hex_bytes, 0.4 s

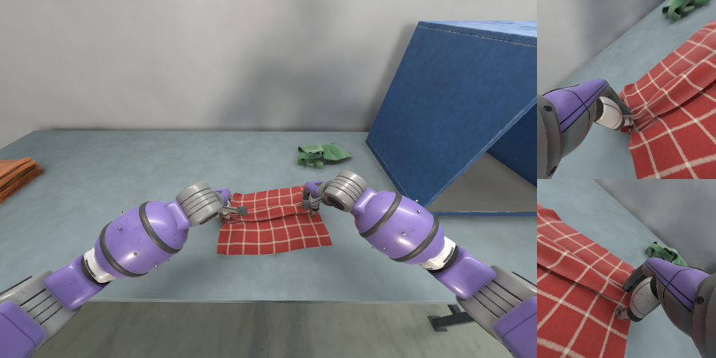R 136 487 357, 0 100 0, -14 0 99, 36, tips 15 22 124, 21 73 125, 4 72 126, -12 72 122. L -132 482 323, -1 100 0, 8 0 -100, 0, tips 17 -43 124, 21 -54 127, 4 -46 125, -13 -47 122. Base. Head 0 45. Camera 1306, 0 71 71, 100 0 0

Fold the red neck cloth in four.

800800800800800800C2C8028358017FF7C48008017A38018007A17FA800800800800800800FFF800800800800800800800800800800800800800800800800800
